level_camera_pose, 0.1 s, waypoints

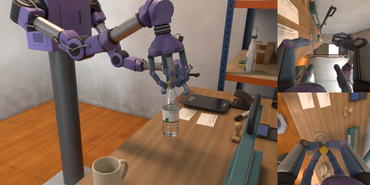R 122 297 912, 19 98 -10, 6 -12 -99, 26, tips 0 -22 179, 22 0 178, 0 23 178, -24 0 179. L 183 390 1195, -19 2 -98, 69 -71 -14, 123, tips 0 71 179, 71 0 179, 0 -71 179, -71 0 179. Camera 530, 0 35 94, 100 0 0
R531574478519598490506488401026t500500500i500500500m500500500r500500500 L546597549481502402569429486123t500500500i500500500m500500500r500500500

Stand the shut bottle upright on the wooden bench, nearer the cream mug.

R529576471519597489506488401011t500508496i488500494m500488494r513500493 L546597549483501402569429487123
